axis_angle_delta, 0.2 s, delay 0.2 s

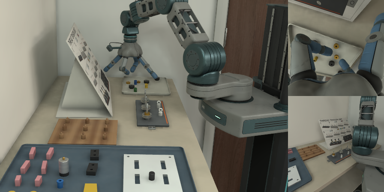R 341 -411 40, -1 1 -100, -69 -72 0, 31, tips 0 -25 128, 124 0 138, 0 25 128, -124 0 138. Base. Camera 873 1170 504, -34 -89 -32, -94 34 4

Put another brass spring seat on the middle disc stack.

position: 0.4 0.1 -0.9; gripper: 3.1; thumb: 0.0 -0.1 0.0; index: 0.0 0.0 0.0; middle: 0.0 0.0 0.0; ring: 0.0 0.0 0.0
base: 0.0 0.0 0.0
